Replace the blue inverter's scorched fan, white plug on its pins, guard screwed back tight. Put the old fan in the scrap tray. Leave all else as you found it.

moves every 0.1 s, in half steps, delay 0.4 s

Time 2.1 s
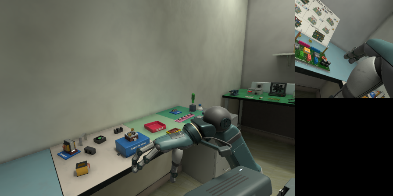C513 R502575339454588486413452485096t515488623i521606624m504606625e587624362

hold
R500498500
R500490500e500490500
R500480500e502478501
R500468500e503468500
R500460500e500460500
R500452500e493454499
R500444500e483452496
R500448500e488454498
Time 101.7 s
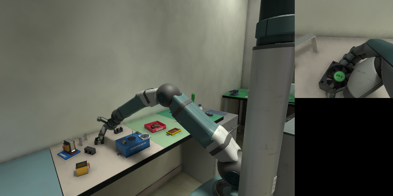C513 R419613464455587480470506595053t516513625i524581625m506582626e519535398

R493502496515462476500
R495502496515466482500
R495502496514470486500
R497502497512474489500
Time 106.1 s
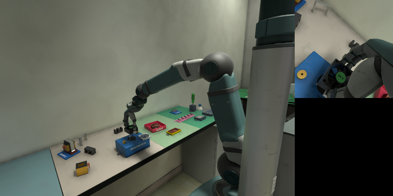C513 R472587444500599489435508576051t516513625i524580625m506579625e555507372

R500508500t503536490
R497506500
R497504500
hold
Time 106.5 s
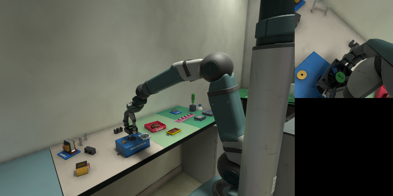C513 R472588444499599489436507577051t516513625i524580625m506579625e556507372

R500502497500500500500
R503504497t502536491m500485497
R504504501
R503502503500502500500
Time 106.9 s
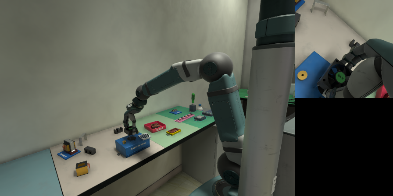C513 R472588444499599489436507576051t516513625i524580625m506579625e555507373

R502502504
R500502503
R499504502
R500506500
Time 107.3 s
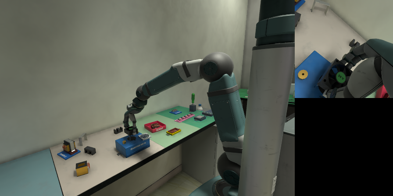C513 R472589444498599489436507577051t515513625i524579625m506580625e555507372

R500510500
R500512500
R500512500
R502512501
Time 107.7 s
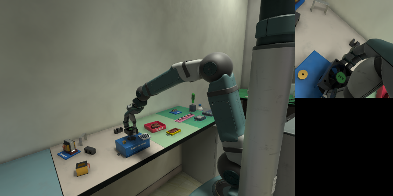C513 R472590444498599489436507577051t514513625i524579625m506580625e555507373

R502514501
R500514500
R500516500
R500518500
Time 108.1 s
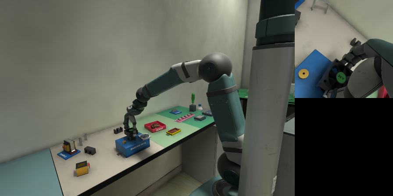C513 R472591444498599489436507577051t514513625i524579625m506580625e555508373

R500522500
R499500502m500484495
hold
hold
R500502500
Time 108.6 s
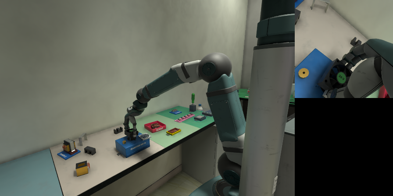C513 R472592444498599489437507577051t514513625i524579625m506579625e554508374

hold
hold
R500504500t505540489i498481497m499482495
R501506498t505542488
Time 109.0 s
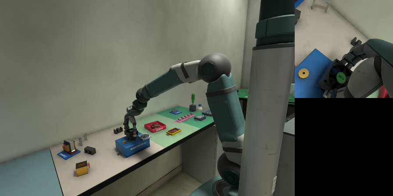C513 R472592444498599489437508577051t514512625i524579625m507579625e554508373

R500510500
R500512500i498480496m499481494
R500514500
R500516500
R500518500
R500522500
R501524498
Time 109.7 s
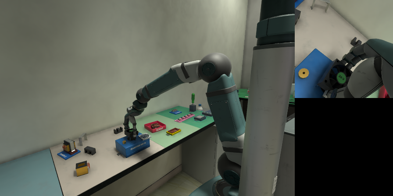C513 R472592444498599489437507577051t514512625i523579625m506579625e554508374

R501526498
R501530498
R499502502500500500500
hold
R500500500
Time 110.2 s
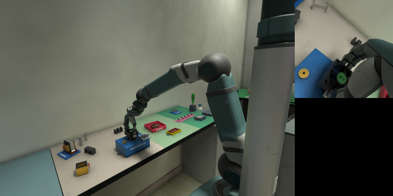C513 R472593444498599489437507577051t514512625i523578625m506578625e554508374

hold
hold
hold
hold
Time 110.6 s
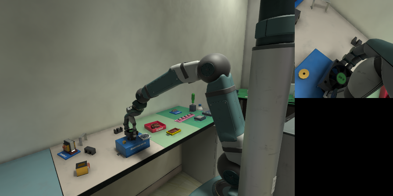C513 R472592444498599488437508577051t513512625i523578625m506578625e554508374

R501504498501498498500
R500506497
R501510498
R504512501
R503514500
R500516497
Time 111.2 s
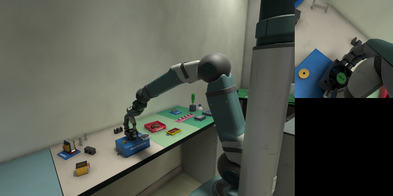C513 R472592444499599489436508577051t513512625i523578625m506578625e554508374

R501518498
R503522500
R503524500
R500528497
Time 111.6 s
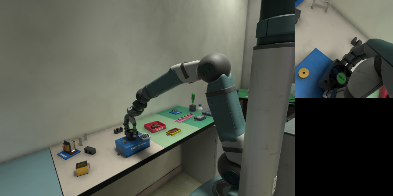C513 R472593445498599489436508577051t514512625i523578625m506578625e554508374

R501530498
R504532501
R503534500
R500534497
R500534497
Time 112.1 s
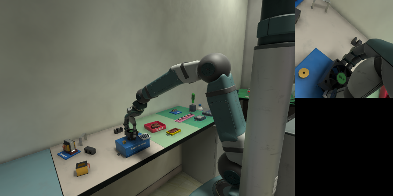C513 R472593445498599489436507577051t514512625i523578625m506578625e554508374

R504534501
R503530503
R500514497
R500514497
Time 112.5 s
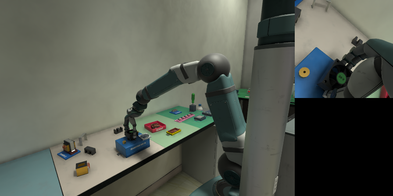C513 R472594445498599489436508577051t514512625i523578625m506578625e553508374

R504516501
R504518501
R500522497
hold
